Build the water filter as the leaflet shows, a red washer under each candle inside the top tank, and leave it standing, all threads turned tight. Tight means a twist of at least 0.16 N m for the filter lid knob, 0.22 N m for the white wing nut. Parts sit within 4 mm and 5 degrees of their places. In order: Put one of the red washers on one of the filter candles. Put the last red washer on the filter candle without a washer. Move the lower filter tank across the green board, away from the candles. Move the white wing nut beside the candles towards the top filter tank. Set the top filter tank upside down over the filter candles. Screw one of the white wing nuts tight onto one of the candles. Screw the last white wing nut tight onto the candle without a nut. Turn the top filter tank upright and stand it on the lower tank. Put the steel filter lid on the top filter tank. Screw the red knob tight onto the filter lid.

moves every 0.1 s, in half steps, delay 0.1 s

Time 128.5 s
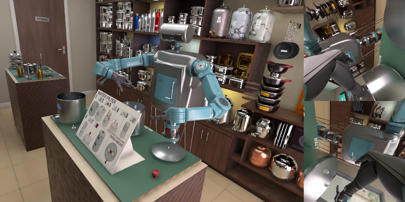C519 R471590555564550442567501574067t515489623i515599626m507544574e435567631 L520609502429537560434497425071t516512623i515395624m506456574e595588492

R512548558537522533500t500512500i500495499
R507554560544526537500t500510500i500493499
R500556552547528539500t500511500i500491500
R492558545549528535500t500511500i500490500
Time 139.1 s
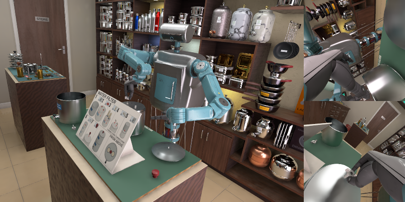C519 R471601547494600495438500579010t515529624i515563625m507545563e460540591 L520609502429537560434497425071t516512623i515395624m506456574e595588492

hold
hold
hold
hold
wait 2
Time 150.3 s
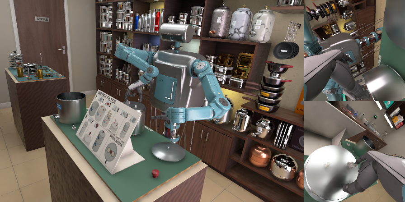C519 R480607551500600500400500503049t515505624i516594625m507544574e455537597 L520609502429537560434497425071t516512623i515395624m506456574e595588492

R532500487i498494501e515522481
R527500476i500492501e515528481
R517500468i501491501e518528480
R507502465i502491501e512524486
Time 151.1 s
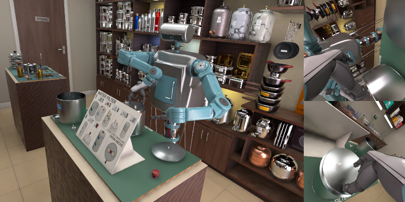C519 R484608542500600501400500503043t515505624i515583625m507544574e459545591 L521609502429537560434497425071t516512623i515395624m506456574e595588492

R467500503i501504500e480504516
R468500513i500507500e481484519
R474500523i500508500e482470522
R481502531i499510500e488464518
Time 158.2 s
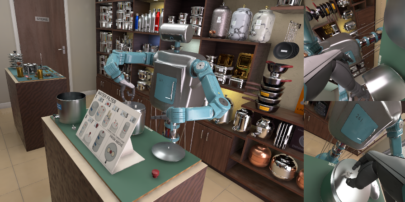C519 R471604547500600500596500526020t515523624i515571626m506544574e445548605 L520609502429537560434497425071t516512623i515395624m506456574e595588492

hold
hold
hold
hold
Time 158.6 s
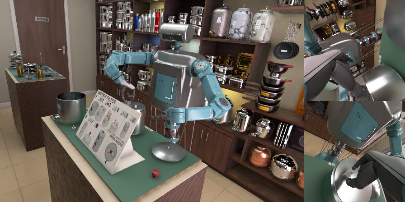C519 R471605547500600500597500526020t515523624i515571626m506544574e445549606 L520609502429537560434497425071t516512623i515395624m506456574e595588492

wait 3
R500502500i500499500
R500510500t500504501i500494500
R500516500
R500514500t500505500i500494500
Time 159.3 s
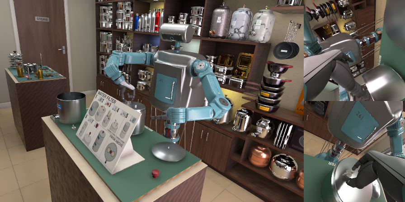C519 R471607547500600500597500526016t515524625i515568626m506544574e445550605 L520609502429537560434497425071t516512623i515395624m506456574e595588492

R498506499500506500500t500506500i500494500
R498504499500536500500t500506500i500494500
R500504500500570500500t500502500i500493500
R499504502498588499500t501504498i500495498
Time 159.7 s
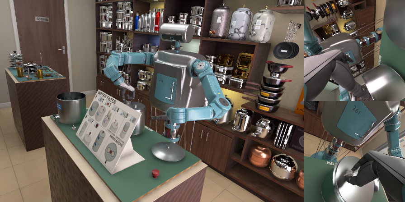C519 R471608546500600501600500509009t514529625i515562626m506544574e444550608 L520609502429537560434497425071t516512623i515395624m506456574e595588492

R497502501498592499500t503510497i502490496m500500497
R498502499500594500500t503517495i502486494
R501500498500592500500t503517495i502485495m500500497
R500500500498590499500m500500497
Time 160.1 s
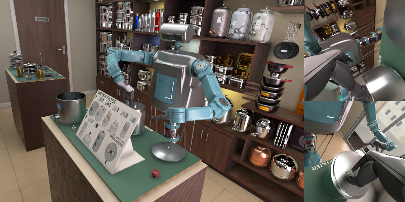C519 R471609546499600501584501445008t514529624i516560625m507544572e436546623 L520609502429537560434497425071t516512623i515395624m506456574e595588492

R503500499498584499500m500500497e517400516
R502500501499556497500m500500497
Rt502514496i502487495m500500497
Rt502509498i501491497m500500497
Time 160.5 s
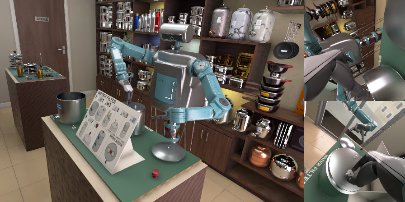C519 R471609546500600500548500412007t514530624i515561625m507544568e438530628 L521609502429537560434497425071t516512623i515395624m506456574e595588492

R500500500500502500500t502507499i501493498m500500497
Ri501493498m500500497
R501500498500500500500
R500500500i501493498m500501498
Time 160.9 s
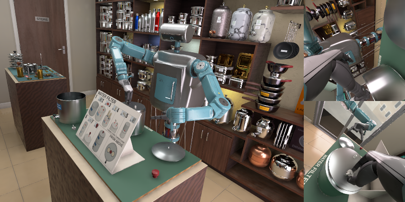C519 R471609546500600500547500412008t514529624i515561625m507544565e438529628 L520609502429537560434497425071t516512623i515395624m506456574e595588492

hold
hold
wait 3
R500496500t501504499i500496499
R500494500500498500500t500501500i500499500
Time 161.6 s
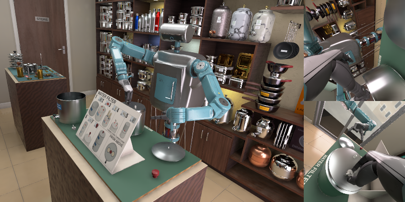C519 R471609546500600500547500412009t514529624i515561625m507545563e438529628 L520609502429537560434497425071t516512623i515395624m506456574e595588492

R500492500500490500500t500499500i500501500
R500490500500478500500t500498500i500501500
R500490500500450500500t500498500i500502500
R500490500500420500500t500497500i500503500m500500501
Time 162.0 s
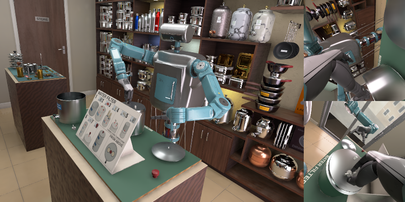C519 R471607546500600500558500418011t514528625i515563626m507545563e437532629 L520609502429537560434497425071t516512623i515395624m506456574e595588492

R500488500500396500500t501494500i500508500m500500503
R500486500500382500500t501496500m500499507
R502488501500378500500m500499504
R502492501500378500500m499500506
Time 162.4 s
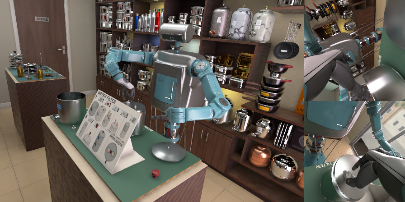C519 R471604546500600500598500481020t515523625i515570626m507544568e438546619 L520609502429538560434497425071t516512623i515395624m506456574e595588492

R502496501501378503500m499499505
R500500500501378503500m500500502
R500500500501378503500m500500502
R499500502500376504500m500500502
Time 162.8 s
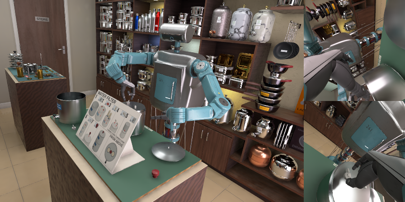C519 R471603547502600500577499564020t515523625i515571626m506544572e450549599 L520609502429538560434497425071t516512623i515395624m506456574e595588492

R497500501500376504500e554476458
R497500501500378504500
R498500499500378504500
R496500498499378502500
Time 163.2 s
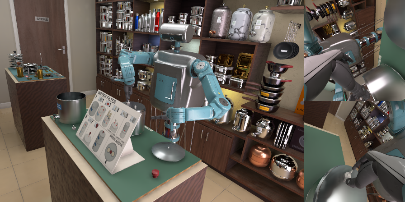C519 R471603547501600500498500600020t515522625i515571626m506543574e461545589 L520609502429537560434497425071t516512623i515395624m506456574e595588492

R496506498499378502500e485482515
R497512501500386500500e470508523
R500508500500428500500e475518516
R500502500500474500500e489510508
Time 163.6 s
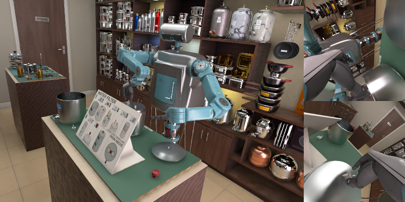C519 R471605547500600500424500565020t515522625i515571626m506543574e459543591 L520609502429537560434497425071t516512623i515395624m506456574e595588492

hold
hold
hold
hold
hold
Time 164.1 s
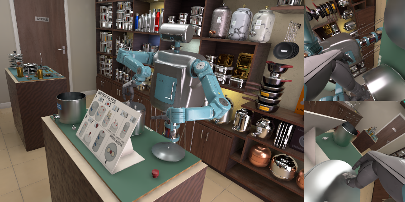C519 R471605547500600500421500562020t515522625i515571626m506543574e458544592 L520609502429537560434497425071t516512623i515395624m506456574e595588492

hold
R500512500t500506500i500493500
R500520500500502500500
R500516500500510500500t500506500i500493500
R501506498500522500500t500505500i500493500
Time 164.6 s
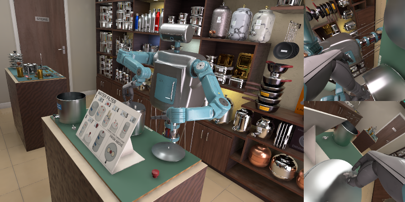C519 R471607547500600500422500562013t515527625i515567626m506543574e458545592 L520609502429537560434497425071t516512623i515395624m506456574e595588492

R500504500500548500500t500499500i500493500e513508489
R500508500500572500500t500502499i500495499e520504484
R502508501500592500500t502509498i501491497m500500498e520506484
R503504499500604500500t503517495i502487495m500500497e513514489
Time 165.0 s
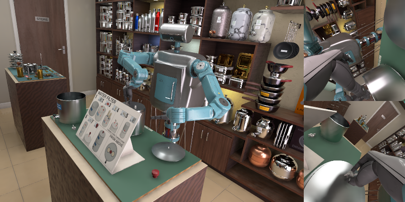C519 R471608547500600500446500584011t514527625i515561626m506543574e460547590 L520609502429537560434497425071t516512623i515395624m506456574e595588492

R503502499500608500500t504518495i503485494m500500497
R501502498500608500500m500500497
R500502500500610500500t503516495m500500497
R500502500498610499500m500500497
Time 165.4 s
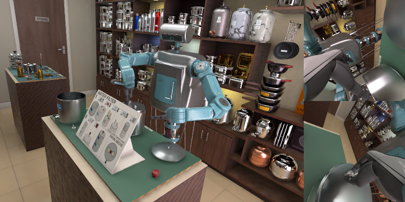C519 R471608547500600500520500598008t514529624i516561626m506544571e461550589 L520609502429537560434497425071t516512623i515395624m506456574e595588492

R500502500498608499500
R500502500501602498500m500500497
R501500498501566498500t506516496m500500497
R501500498
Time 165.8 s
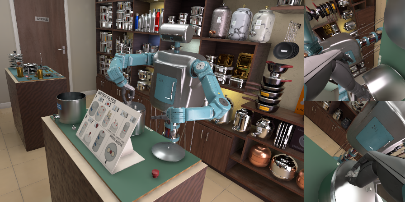C519 R471609547500600500583500556009t511529624i517561625m506544568e450553599 L520609502429537560434497425071t516512623i515395624m506456574e595588492

R501500498500504500500t509516496i501485495m500500497
hold
hold
Rt508517495m500501499
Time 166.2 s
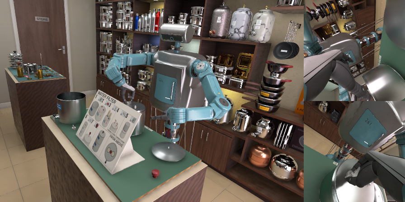C519 R471609546500600500589500546009t512529624i516561625m506544564e449553601 L520609502429537560434497425071t516512623i515395624m506456574e595588492

hold
R500502500500502500500
R500502500500532500500e481492526
R498502499500574500500
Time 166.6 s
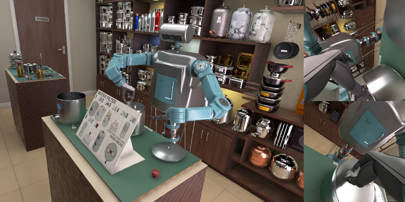C519 R471609547500600500589500546009t513529624i516561625m506545563e449553601 L520609502429537560434497425071t516512623i515395624m506456574e595588492

R497500501500600500500
R498500499498606499500
R499500497498578499500
R499500497499536497500t511516495i501486495
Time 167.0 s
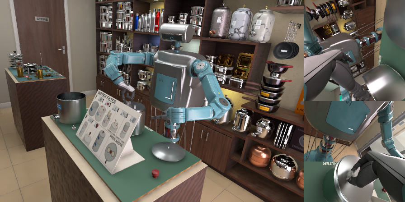C519 R471609547499600500599501486008t511529624i517561625m506545563e439551616 L520609502429537560434497425071t516512623i515395624m506456574e595588492

hold
hold
Rt513517496
hold
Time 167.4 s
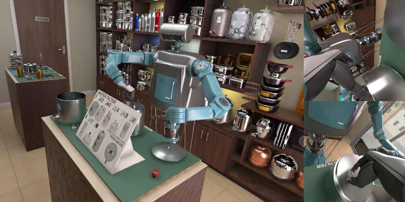C519 R471609547501600501596500471009t510529624i517560625m506545563e437550619 L520609502429537560434497425071t516512623i515395624m506456574e595588492

hold
R499500497499502502500
R499500497499514502500
R499500497499542502500
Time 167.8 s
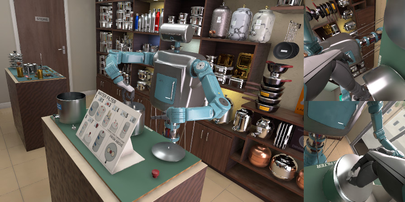C519 R471609547500600500596500471009t511529624i517560625m506545563e437550619 L520609502429537560434497425071t516512623i515395624m506456574e595588492

R497500496498564499500
R497500496498574499500
R496500495500566500500
R496500495497538501500
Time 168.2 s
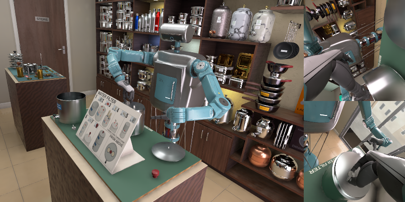C519 R472609547500600501578500437009t509529624i517560625m506545563e435545627 L520609502429537560434497425071t516512623i515395624m506456574e595588492

R494500494497516501500
R494500494
hold
hold
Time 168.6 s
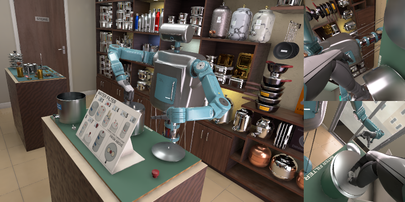C519 R472609547501600500567500426009t508529624i517560625m506545563e435542629 L520609502429537560434497425071t516512623i515395624m506456574e595588492

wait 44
R494498494499502502500t510512498i500491498
Rt503503500i500498500
R494496494499500502500t500499500i500501500
R496494495t501499500i500502500
R497488496499494502500t502498500i500503500
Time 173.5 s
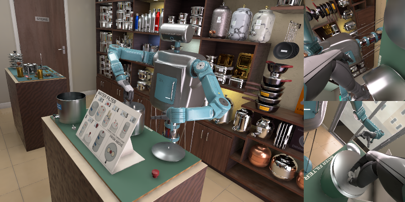C519 R471609547501600501568500426010t506528624i518561626m506545563e435542629 L520609502429537560434497425071t516512623i515395624m506456574e595588492

R498480499499486502500t502497500i499503500
R500468500499476502500t505493500i499509499m500499503
R506462501500468500500t508488500i498515499m500500506
R534470513500474500500t507492501i498513500m500500506
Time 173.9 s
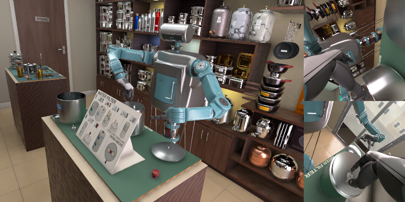C519 R471604546500600500575500433016t508524624i517565625m506544564e435542628 L520609502429537560434497425071t516512623i515395624m506456574e595588492

R564484525500488500500t504497500i499506500m500500506
R587492533500496500500i499500500m500499505
R597498536m500499504
R601500536t501501500
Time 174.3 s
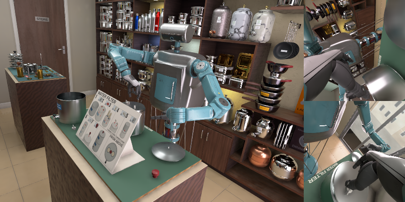C519 R483600551500600500582500443028t514517624i515576625m506544572e436539627 L520609502429537560434497425071t516512623i515395624m506456574e595588492

R598500536
R582498532
R562498524e520462479
R535500512
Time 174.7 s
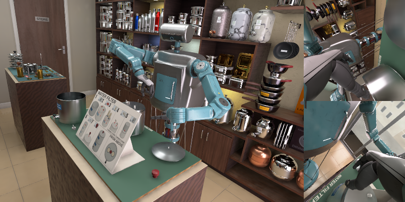C519 R503600558500600500582500443026t515518624i515576625m506543574e439531624 L520609502429537560434497425071t516512623i515395624m506456574e595588492

hold
hold
hold
hold
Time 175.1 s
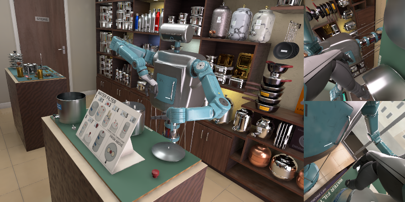C519 R507600560500600500582500443026t515518624i515576625m506543574e441528622 L520609502429537560434497425071t516512623i515395624m506456574e595588492

hold
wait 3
B500498505
B499493518
B499487535
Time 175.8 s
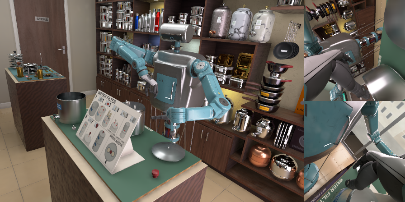C519 R507600559500600500583500444026t515518624i515576625m506543574e440528621 L521609502429537560435497424071t516512623i515395624m506456574e596588493

B499481549
R499500502 B499477559
B499476565
B499476565
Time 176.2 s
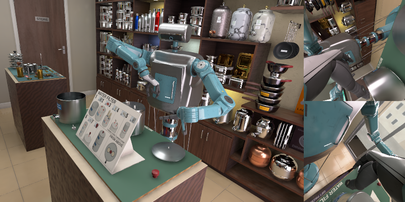C519 R510600559500600500590500456026t515518624i515576625m506543574e435528611 L532609504421537549446497416071t516512623i515395624m506456574e607588505

B499478560
B499481550
B499487536
B499493519
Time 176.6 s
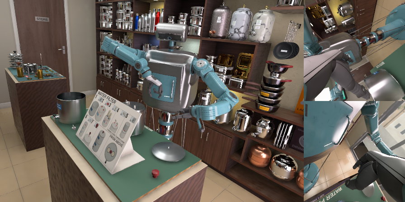C519 R514600559500600500596500473026t515518624i515576625m506543574e431528597 L545609509414537534462497407071t516512623i515395624m506456574e619588524

hold
hold
hold
hold
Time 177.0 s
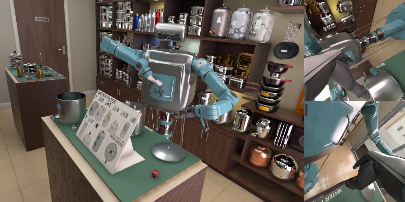C519 R515600560500600500597500476026t515518624i515576625m506543574e431528594 L548609511413537531465497406071t516512623i515395624m506456574e621588528

hold
hold
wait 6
R477500513500496500500
R454502527500488500500
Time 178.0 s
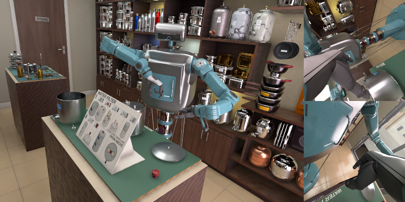C519 R514600560500600500597500476026t515518624i515576625m506543574e431528594 L548609511413537531465497406071t516512623i515395624m506456574e621588528

R433508537500468500500
R424514537498446499500
R424518532498432499500
R429518528498426499500
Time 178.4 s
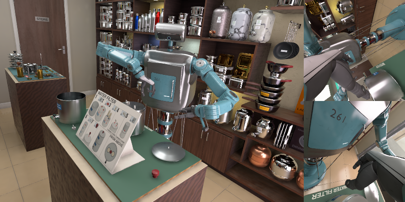C519 R500602567501600499600499504026t515518624i515576625m506543574e420537603 L547609511413537531465497406071t516512623i515395624m506456574e621588528

R431518522500426500500
R434518517500426500500
R436518514500426500500
R435518511498426499500
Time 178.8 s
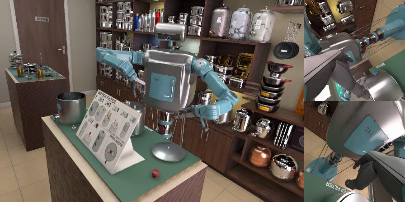C519 R486605572503600499584498555026t515518624i515576625m506543574e417546606 L548609511413537531465497406071t516512623i515395624m506456574e621588528

R436518509498426499500
R437520507500426500500
R437520503499426502500
R437518498500426500500e513498480
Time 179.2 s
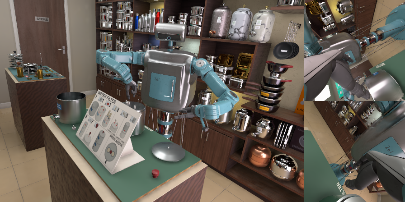C519 R472609574506600500544498590026t515518624i515576625m506543574e419550603 L548609511413537531465497406071t516512623i515395624m506456574e621588528

R438518497500424500500e512496482
R439520495502424501500e515478481
R438520492501426503500e517458482
R440518489500426500500e517448484
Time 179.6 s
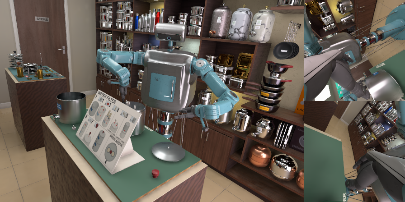C519 R459614573506600504491497600026t515518624i515576625m506543574e421549600 L548609511413537531465497406071t516512623i515395624m506456574e621588528

R440520489500426500500e511466492
R440520486502426501500e502484501
R440520484502426501500
R441522482502428501500
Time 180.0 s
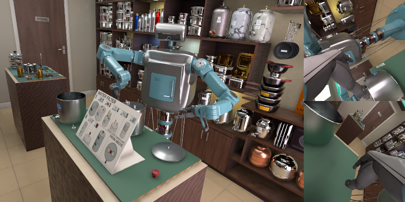C519 R446618571504600507441497581026t515518624i515576625m506543574e423542598 L548609511413537531465497406071t516512623i515395624m506456574e621588528

R442522481502428501500
R444522477500426500500
R445522475502426501500
R443524474502428501500
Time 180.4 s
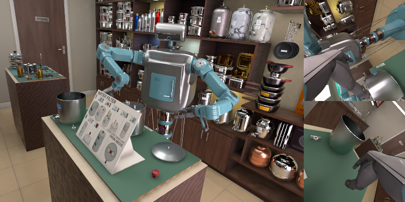C519 R434623566500600509408496539026t515518624i515576625m506543574e421542602 L548609511413537531465497406071t516512623i515395624m506456574e621588528

R442524469502428501500
R443526467500426500500e471524550
R443528463499426502500e464542563 Le500500500
R439530461499428502500e472534557
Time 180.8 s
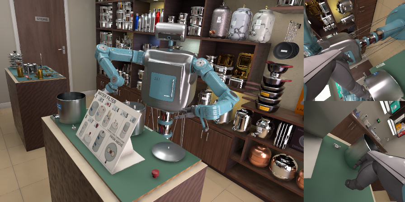C519 R422628560494599510401496487026t515518624i515576625m506543574e416543609 L548609510413537531465497406071t516512623i515395624m506456574e621587528

R439534454501428503500e478528550
R438534442499428502500e484530539
R434546436499436502500e491540520
R433548430497450501500
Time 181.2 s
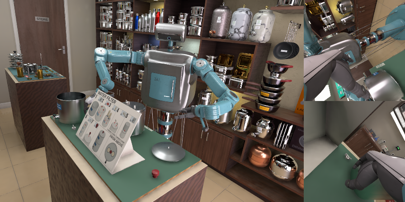C519 R409635549489599506421495439026t515518624i515576625m506543574e411550619 L548609511413537531465497406071t516512623i515395624m506456574e621588528

R445548441497470501500
R463542455
R480524474
hold
